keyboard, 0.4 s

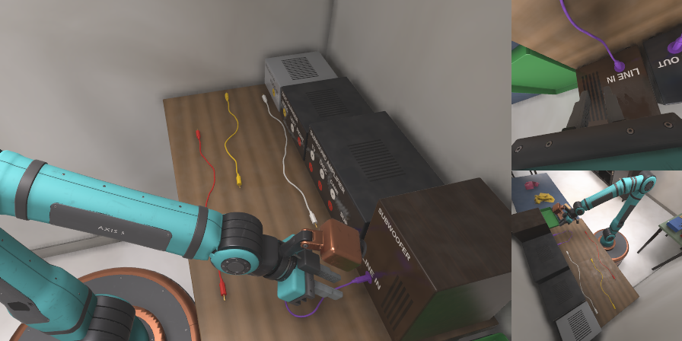R 147 677 343, 80 60 -4, 5 -1 100, 24. Camera 1580, 0 72 69, 100 0 0

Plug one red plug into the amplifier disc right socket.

> a42 f3 w6 e12 j2
